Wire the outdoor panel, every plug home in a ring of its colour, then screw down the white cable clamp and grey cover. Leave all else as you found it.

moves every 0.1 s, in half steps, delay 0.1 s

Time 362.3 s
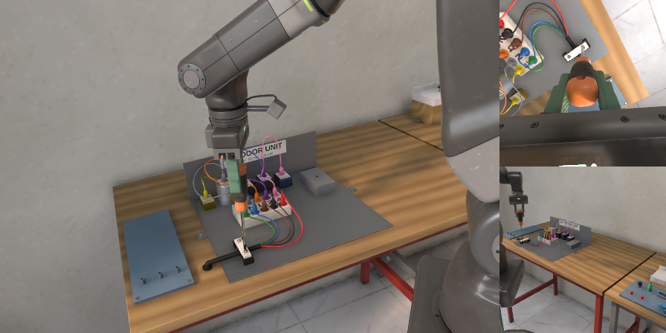C528 R487594408500600500486500401031e546480364

R502500498498490498500
R502492498498474500500
R500488500500438500500
R502492498502404500500
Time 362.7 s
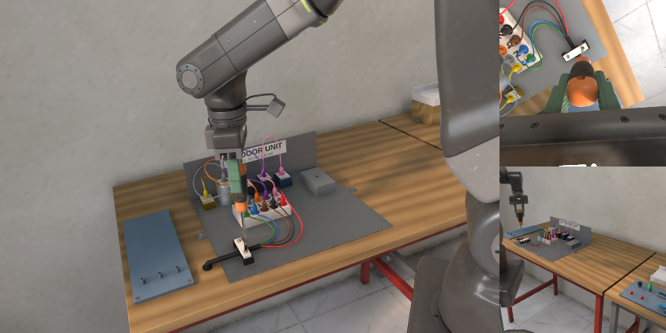C528 R487594408501600499496499400031e546480364

R502498498500388500500
R502500500500386500500
R502498500500386500500
R500498498500384500500
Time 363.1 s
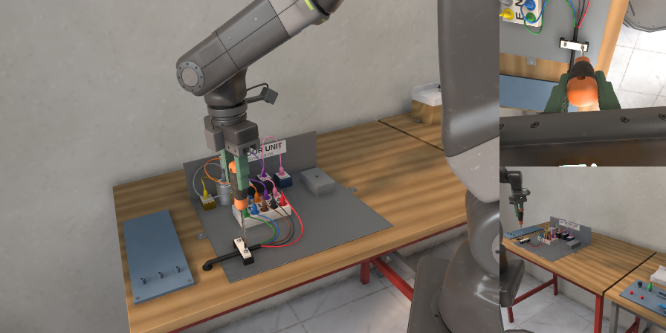C528 R487593408501600500566500425031e547480363

R500498498500384500500
R502500500500384500500
R502498500500386500500
R502498498500386500500
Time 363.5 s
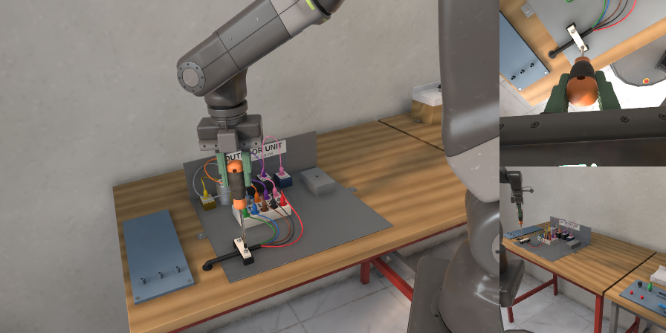C528 R487593408500600501600500501031e547480363

R500498498500384500500
R500500498500384500500
R502500500500386500500
R502498500500386500500
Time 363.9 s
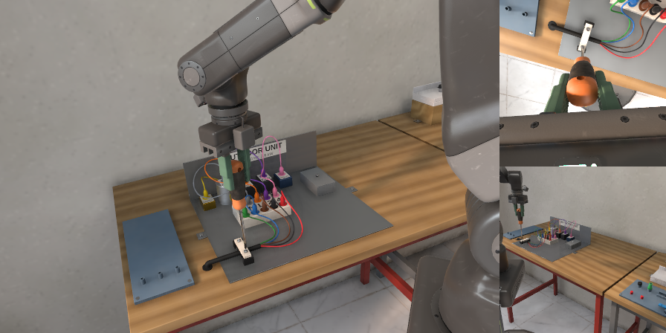C528 R487593408500600500565500576031e547480363

R502498498500384500500
R502498498502384500500
R502498498502384500500
R500498500500384500500
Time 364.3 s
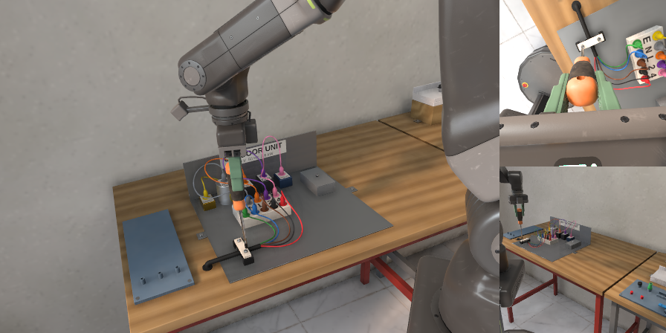C528 R487593408499600500486500599031e547480363

R500500500500386500500
R502502500500386500500
R502508498500384500500
R502512498500392500500
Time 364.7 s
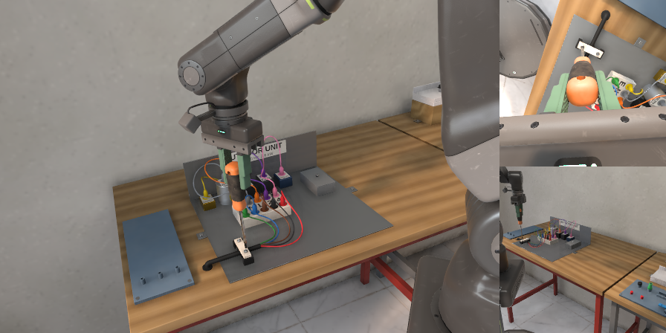C528 R487594408499600499416500554031e547480364

R502510498500432500500
hold
R502502500
hold
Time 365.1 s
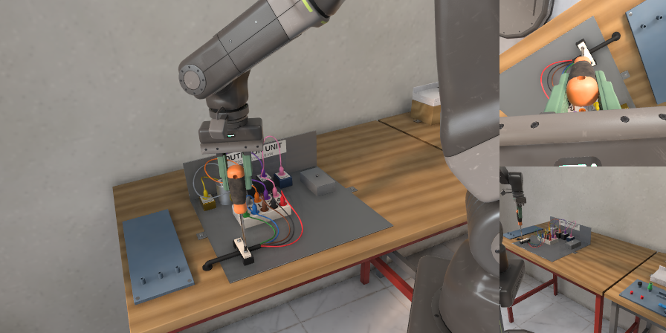C528 R487595408499600499400499506031e546480364

R502502500500508500500
R502502500502548500500
R502502498502592498500
R502502500500614498500
